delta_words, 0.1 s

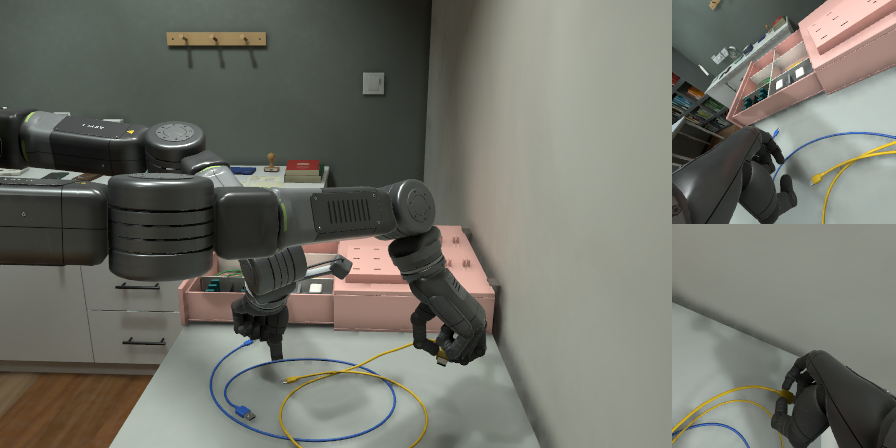R 143 419 692, -19 98 7, 93 20 -30, 4, tips 18 33 107, 18 59 109, 7 45 63, -10 42 56, -22 41 51. L -102 475 808, 0 100 0, 32 0 -95, 7, tips 18 -31 106, 18 -63 108, 6 -44 74, -10 -40 66, -22 -39 59. Base. Camera 1324, 0 31 95, 100 0 0

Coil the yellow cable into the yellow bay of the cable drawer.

R right 0 close 4t501519489i504481488m500500500r500500500l500500500 L right 12 near 6 ccw 3 open 1t500500500i500500500m500500500r500500500l500500500 B500500500
